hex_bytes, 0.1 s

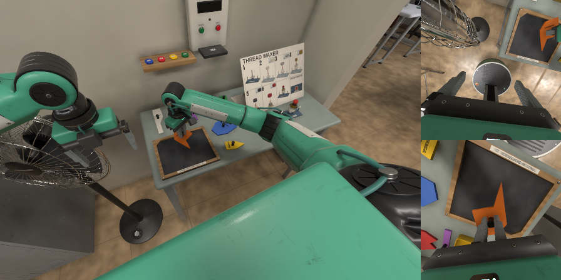R -126 570 483, 0 100 1, -57 1 -82, 14. L -260 363 240, 0 100 0, 90 0 44, 110. Camera 659, 0 79 62, 100 0 0

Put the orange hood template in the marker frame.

7618F18218087F99E0FFF8007FB801800800800000
